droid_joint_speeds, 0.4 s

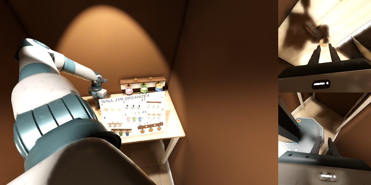R joints -25 41 -39 101 -131 28 -63, 188 -175 701, 18 56 -81, 98 -17 10, 30. L joints -4 89 -46 87 97 -49 18, 264 699 892, -16 -7 -98, 43 -90 0, 36. Torso joints 924. Base. Head 48 46. Camera 105 62 1650, 46 52 -72, 75 -66 0

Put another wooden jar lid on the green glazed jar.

[0.00, 0.00, 0.00, 0.00, 0.00, 0.00, 0.00, 0.76, 0.00, -0.16, -0.01, -0.12, -0.10, 0.02, -0.01, 0.72, 0.000, 0.000, 0.000, 0.000, 0.00, 0.00]
